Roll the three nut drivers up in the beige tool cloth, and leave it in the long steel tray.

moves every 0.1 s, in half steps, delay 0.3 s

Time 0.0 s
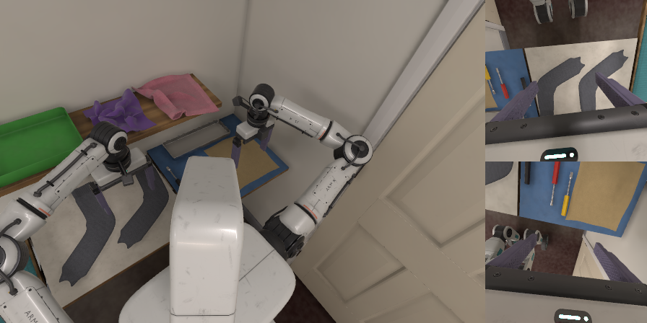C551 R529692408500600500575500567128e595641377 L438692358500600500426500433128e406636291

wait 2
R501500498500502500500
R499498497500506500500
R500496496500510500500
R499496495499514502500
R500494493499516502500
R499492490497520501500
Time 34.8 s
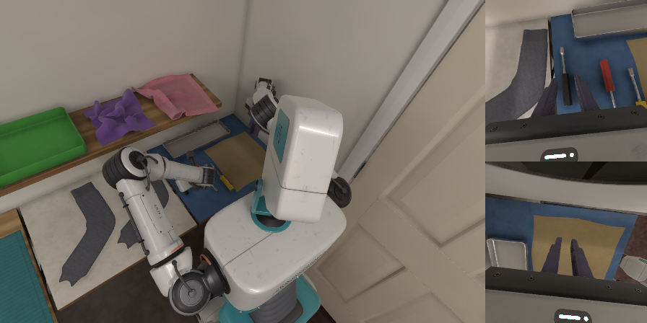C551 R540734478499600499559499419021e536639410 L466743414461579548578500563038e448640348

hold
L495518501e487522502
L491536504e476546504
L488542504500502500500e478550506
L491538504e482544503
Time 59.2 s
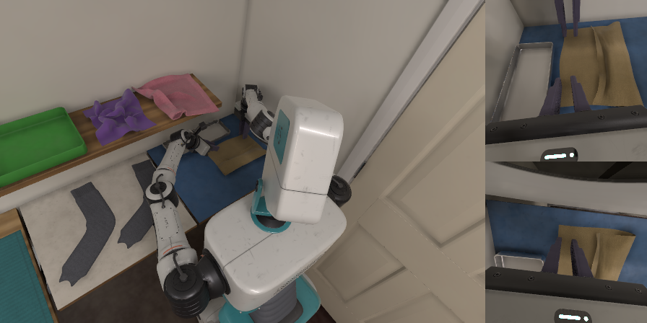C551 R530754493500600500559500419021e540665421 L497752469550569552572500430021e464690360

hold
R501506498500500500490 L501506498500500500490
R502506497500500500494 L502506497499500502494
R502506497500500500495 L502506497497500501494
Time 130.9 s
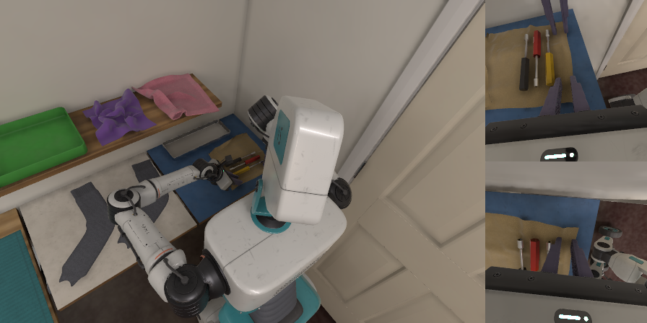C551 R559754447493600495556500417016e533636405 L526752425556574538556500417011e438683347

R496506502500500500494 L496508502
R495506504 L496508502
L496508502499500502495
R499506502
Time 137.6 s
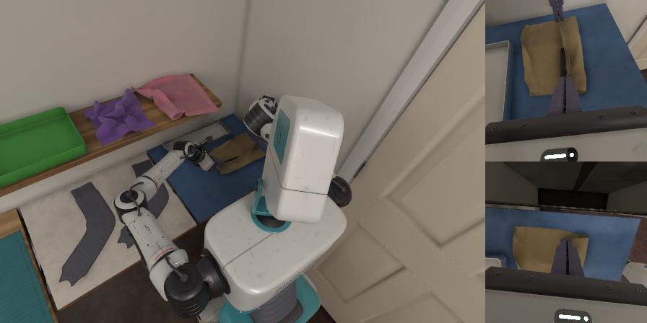C551 R548749473501600501556500417002e531646408 L506749444555574539558500419003e442687349

R495496513 L490492508
R487494525 L483488518
R485504526e510510515 L480498521
R486516520 L487510518
R493512512502500501500 L494510510
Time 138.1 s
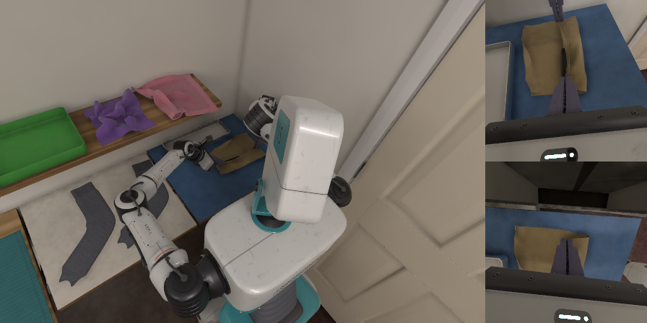C551 R547749475501600501556500417002e532647410 L505748446555574539558500419003e443686350

R498504503
hold
hold
R500500500500500500520 L500500500502500501520
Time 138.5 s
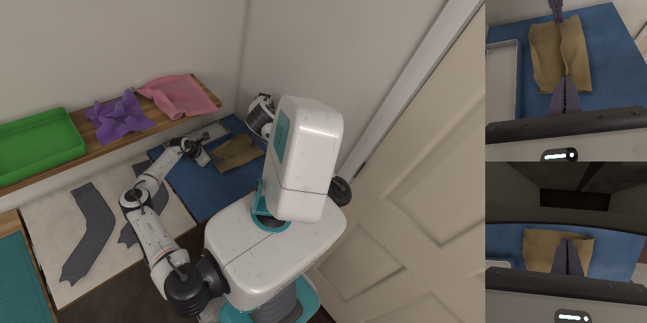C551 R545751478501600501556500417002e533649412 L503749449555574538558499419003e445688351

R500498500 L500498500
R500496500 L500496500
R500494500 L502490501
R495492497499500502500 L505486503498498499500
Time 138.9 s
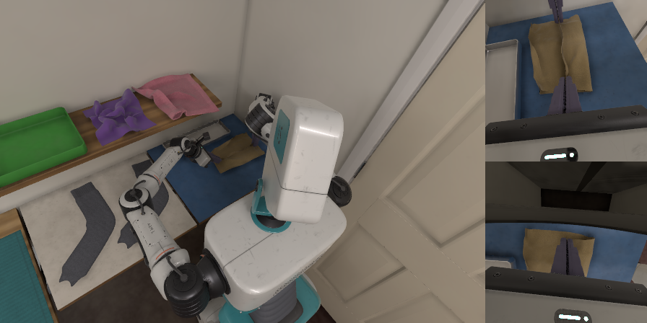C551 R545751478501600501556500417002e533649411 L503749448555574539558500418003e445688351

R480492486493500508500 L521488512501494498500
R465496472487500513500 L535494523502490497500
R458498468486500515500 L542498527502488497500
R456500472488500516500 L535500530504488498500
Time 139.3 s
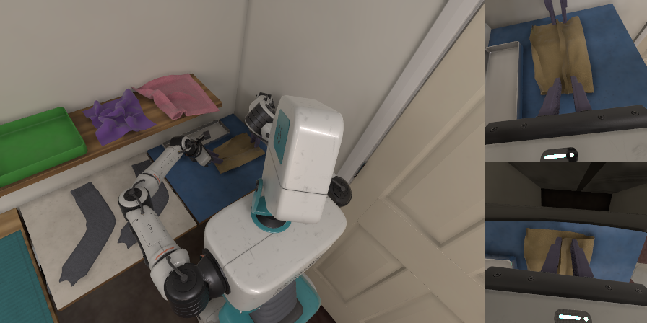C551 R544749478500600501556500417022e533648411 L504747449554574540559500419023e445686352

R460504497491500511500 L505502538504486498500
R465510523497500505500 L478504545502484497500
R477518526508500507500e498522508 L475516534502490497500
R487518518514500511503 L488524516501496498503
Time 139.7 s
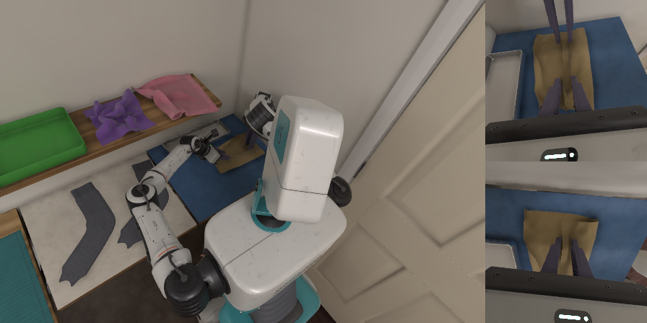C551 R535749472489599492556499417022e534648412 L512746455552572546566500425023e451686355

R490506520514500508500 L489514510
R490494529510502503506 L485500510502498501506
R495486536516502500500 L480488507502494501500
R499478541525502501500 L478480506503490499500
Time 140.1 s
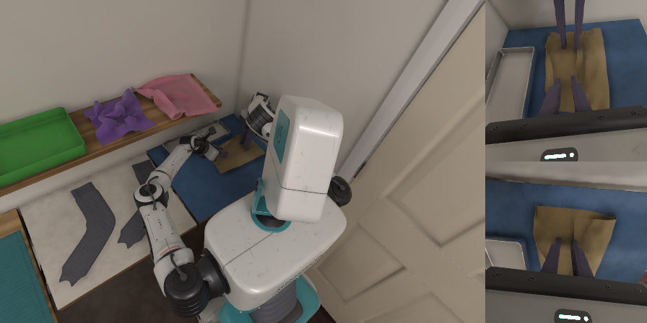C551 R530752478483599498556508417022e534650413 L507750462551571550570499429026e455689357

R497476545527504502500 L478482510501490498500
R497484545522504502500 L479490515501492498500
R499494529512500500500 L487496513501494498500
R499498509504500500503
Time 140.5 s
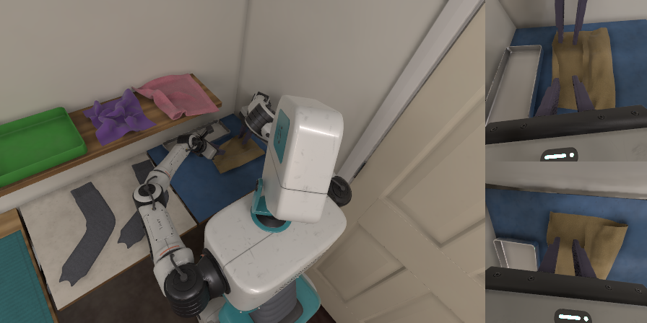C551 R529748485482598511554519418028e532648411 L503747463548570553574500433029e452687356

R500500500
hold
hold
hold
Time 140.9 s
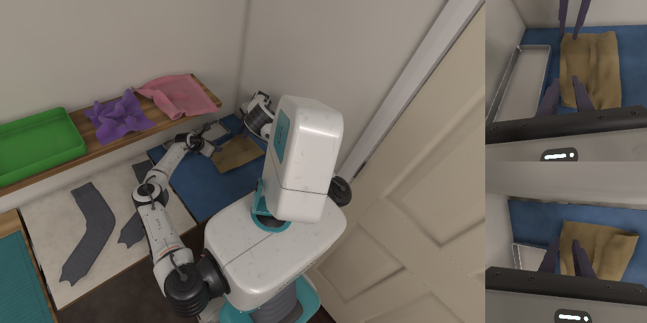C551 R529747490482596519553526419028e532648410 L501746465547569555576500435029e453687356

hold
R480502474488490504488e509494508
R462504447478478510478e515492514
R457504439473476514500e512502514
R457506439471476513481e504520512
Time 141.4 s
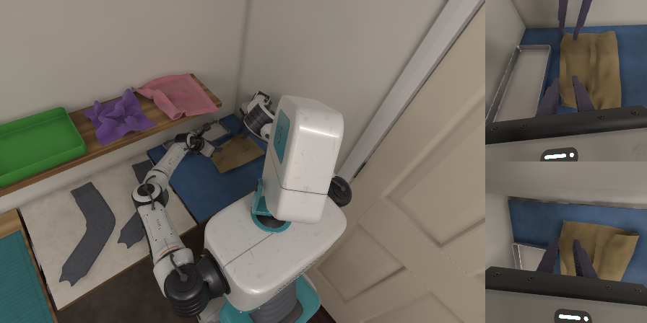C551 R528747489482597518554525420031e533648411 L501746465547569555576500435029e453687356

R462510447475478511500e497534510
R467514457479482511500e498534508
R472520469485488510500e503528511 L500500500
R480522483489494507500e503532511
